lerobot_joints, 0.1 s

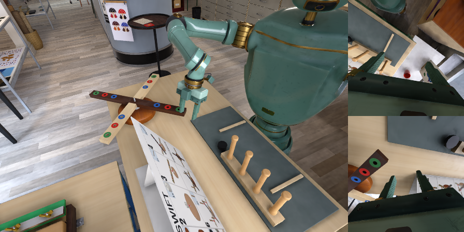R joints 119 44 -105 112 -120 93 -143, 522 -187 128, 22 0 -98, -6 100 -1, 54. L joints 147 65 -108 112 164 -131 95, 421 326 278, 0 0 -100, 0 100 0, 110. Torso joints 241. Base. Camera 918 186 625, -47 -55 -69, -72 69 -5
{"right_j1.pos": 119.0, "right_j2.pos": 43.7, "right_j3.pos": -104.8, "right_j4.pos": 111.8, "right_j5.pos": -119.6, "right_j6.pos": 92.8, "right_j7.pos": -143.3, "right_grip.pos": 49, "left_j1.pos": 147.3, "left_j2.pos": 64.7, "left_j3.pos": -108.5, "left_j4.pos": 112.1, "left_j5.pos": 163.6, "left_j6.pos": -131.0, "left_j7.pos": 95.3, "left_grip.pos": 100, "t1.pos": 240.6, "forward.pos": 0.0, "left.pos": 0.0, "turn_left.pos": 0.0}

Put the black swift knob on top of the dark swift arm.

{"right_j1.pos": 117.0, "right_j2.pos": 38.3, "right_j3.pos": -103.4, "right_j4.pos": 113.7, "right_j5.pos": -120.5, "right_j6.pos": 89.5, "right_j7.pos": -143.3, "right_grip.pos": 49, "left_j1.pos": 147.3, "left_j2.pos": 64.7, "left_j3.pos": -108.4, "left_j4.pos": 112.1, "left_j5.pos": 163.6, "left_j6.pos": -131.0, "left_j7.pos": 95.2, "left_grip.pos": 100, "t1.pos": 240.6, "forward.pos": 0.0, "left.pos": -0.2, "turn_left.pos": 0.0}
